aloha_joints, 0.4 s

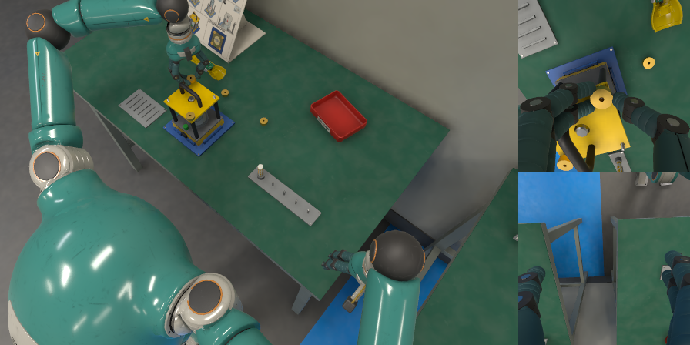R joints 115 127 -55 119 122 -108 -62, 322 -427 203, 1 1 -100, 0 100 1, 126, tips 0 -75 146, 12 74 147, -12 74 147. L joints 144 81 -95 99 -66 93 24, 515 255 153, -1 -1 -100, 92 -39 0, 17, tips 0 18 145, 12 -17 146, -12 -17 146. Torso joints 322. Base. Camera 98 -376 968, 33 31 -89, 65 -76 -2
[2.514, 1.412, -1.665, 1.733, -1.152, 1.626, 0.418, 0.13, 0.000, 0.018, 0.145, 0.012, -0.017, 0.146, -0.012, -0.017, 0.146, 2.006, 2.216, -0.955, 2.083, 2.133, -1.885, -1.074, 1.00, 0.000, -0.075, 0.146, 0.012, 0.074, 0.147, -0.012, 0.074, 0.147, 0.322, 0.000, 0.000, 0.000]

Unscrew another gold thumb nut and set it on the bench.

[2.461, 1.411, -1.588, 1.744, -1.177, 1.656, -0.368, 0.16, 0.000, 0.019, 0.145, 0.012, -0.018, 0.146, -0.012, -0.018, 0.146, 2.006, 2.215, -0.955, 2.083, 2.133, -1.885, -1.074, 1.00, 0.000, -0.075, 0.146, 0.012, 0.074, 0.147, -0.012, 0.074, 0.147, 0.322, 0.000, 0.000, 0.000]
